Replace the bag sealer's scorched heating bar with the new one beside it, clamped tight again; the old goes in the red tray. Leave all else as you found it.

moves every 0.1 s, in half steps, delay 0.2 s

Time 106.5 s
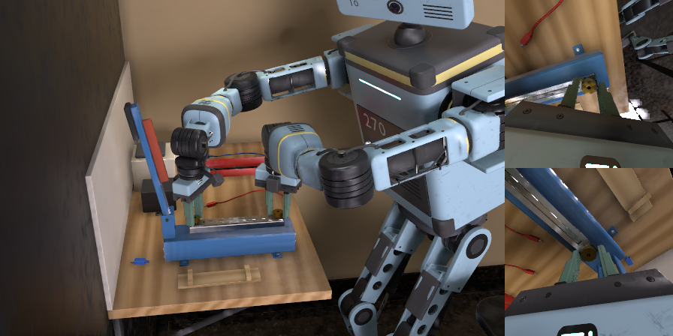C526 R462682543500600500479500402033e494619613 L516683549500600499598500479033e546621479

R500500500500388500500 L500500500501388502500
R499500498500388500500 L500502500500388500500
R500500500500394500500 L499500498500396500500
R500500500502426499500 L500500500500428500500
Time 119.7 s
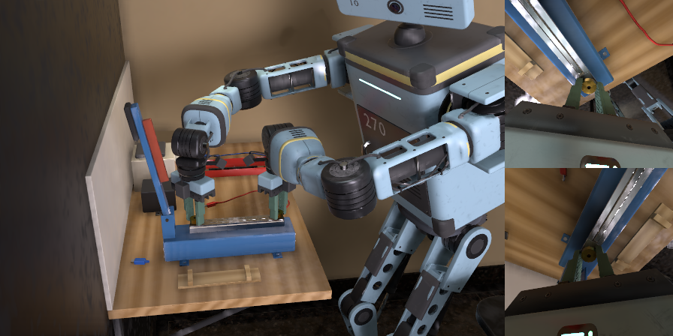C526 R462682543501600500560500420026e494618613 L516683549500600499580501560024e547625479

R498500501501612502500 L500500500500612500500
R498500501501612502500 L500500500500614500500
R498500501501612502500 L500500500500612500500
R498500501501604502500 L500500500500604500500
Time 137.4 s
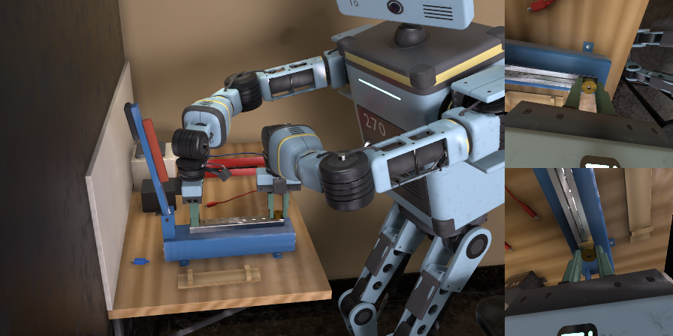C526 R462682543500600500504500400026e494619613 L516684549500600499600500505025e546622479

R501500502500598500500e500498500 L501500502500602500500
R500500500500564500500 L501500502500564500500
L500500500
hold
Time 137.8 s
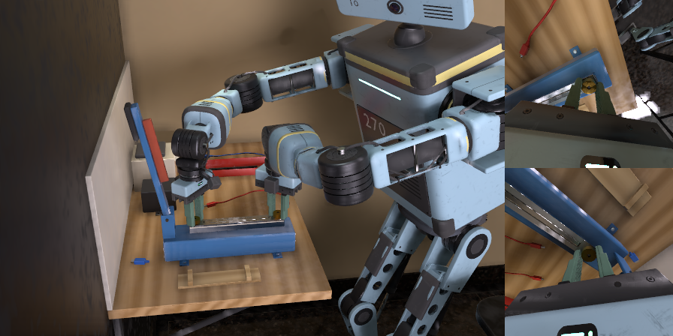C526 R462682543500600500436500423026e494619613 L516684549500600499576499435025e545618479

hold
R500500500500502500516 L500500500500502500518
hold
hold
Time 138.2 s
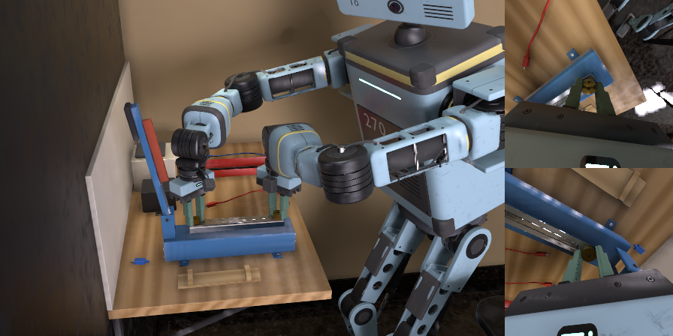C526 R462682543500600500432500427027e494619613 L516684549500600499574499432026e545618479

hold
R500492500500500500504 L500492500500502500503
R500476500 L500478500
R504458505499498503507 L500464496503500501506
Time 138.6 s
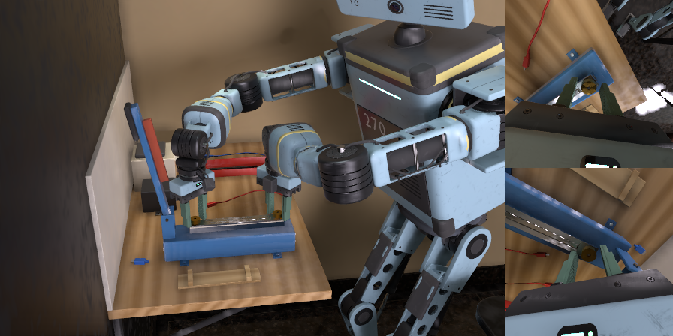C526 R462682543501600500431500427046e494619613 L516684549500600499573499432046e545618479

R508448514496494506500 L500452491504498505500
R517446528493490514508 L500446480507500512508
R527448543488482523500 L503448466511500519500
R535448555484476529510 L503446453517500528511
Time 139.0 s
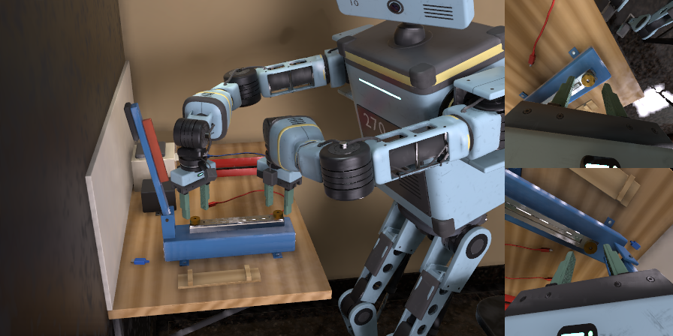C526 R463673545497600498434496425059e493614621 L516675548497600501573503432058e546613474

R540442561484474533500 L504438444521500532500
R543440562487474534507 L503436442522500534507
R540444557488476532500 L503444448520500531500
R533456545492480526500 L504456459515500524500
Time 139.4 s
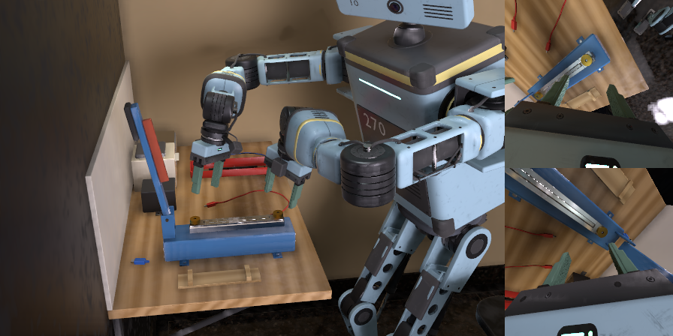C526 R470663556478597487448477418071e494611639 L516664539479597512570524433071e554609459

R522472530495488518500 L501470473509500516500
R512484517498494510500 L500484485506500508500
hold
R498498501500498500503 L499500498500500500503
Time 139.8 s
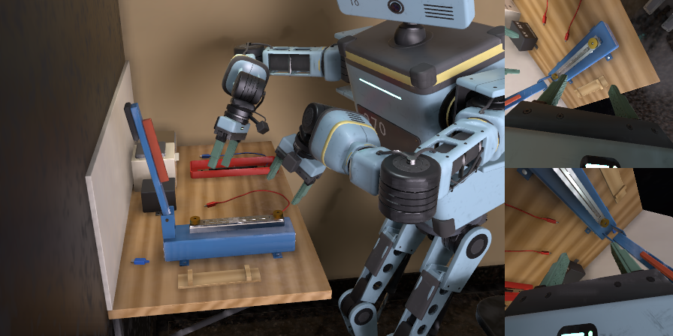C526 R477653566461589476467462414078e500607657 L517654530461589524564545437078e567608444

hold
R500500500500500500500
hold
hold
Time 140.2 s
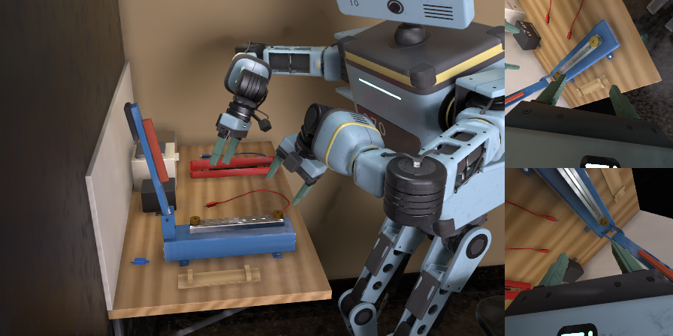C526 R477652566461589475469462413081e500607657 L517654529460589524563546437081e567608444

hold
hold
hold
hold
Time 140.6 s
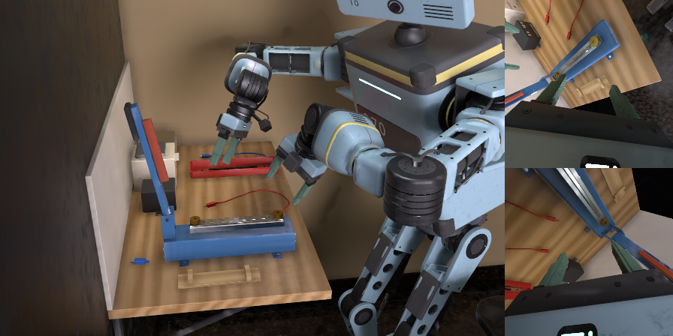C526 R478653566460588475469462413081e500607657 L517654529460589524563546437081e567608444

hold
hold
hold
hold
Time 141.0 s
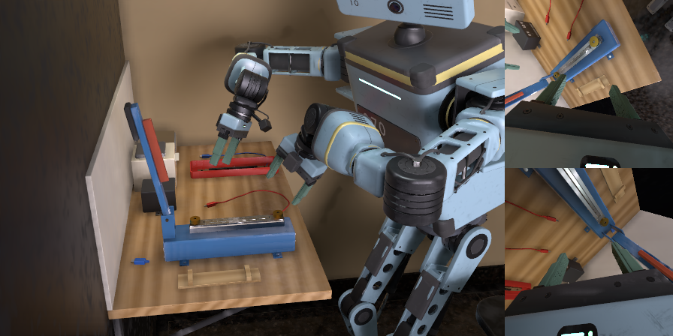C526 R478653566460589475468462413081e500607657 L517654529460589524563546437081e567608444

done
